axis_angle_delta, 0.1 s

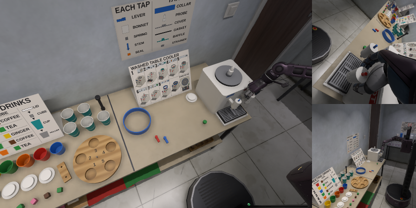R 494 -250 206, -1 -18 -98, 7 98 -18, 43, tips 13 12 105, 20 67 105, 6 67 105, -8 34 55, -18 33 50. Base. Camera 232 517 988, 47 -24 -85, -42 -91 2

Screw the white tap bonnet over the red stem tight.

position: 0.0 0.1 -0.1; rotation: 0.00 0.00 1.00 29.5; gripper: 4.3; thumb: 0.0 0.0 0.0; index: 0.0 0.0 0.0; middle: 0.0 0.0 0.0; ring: 0.0 -0.1 -0.1; little: 0.0 0.0 0.0
base: 0.0 0.0 0.0
